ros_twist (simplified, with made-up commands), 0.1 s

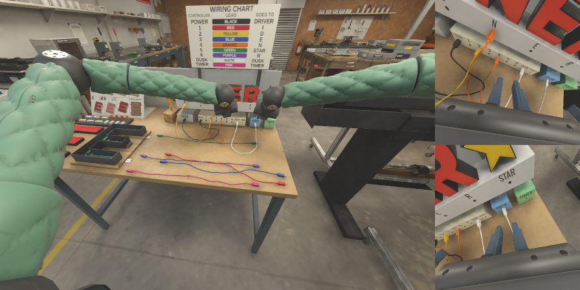R 878 -125 999, 65 3 -76, -14 -98 -16, 21. L 878 62 1000, 65 -2 -76, 14 -98 15, 21. Base. Head 8 38. Camera 148 10 1373, 77 11 -62, 14 -99 0

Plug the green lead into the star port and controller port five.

right_twist: {linear: {x: -0.058, y: 0.027, z: 0.010}, angular: {x: -0.11, y: 0.05, z: -0.90}}
right_gripper: {position: 0.021}
left_twist: {linear: {x: -0.063, y: 0.294, z: 0.008}, angular: {x: 0.10, y: 0.04, z: 0.98}}
left_gripper: {position: 0.021}
cmd_vel: {linear: {x: 0.000, y: 0.000}, angular: {z: 0.00}}
head: {pan: 0.00, tilt: 0.00}
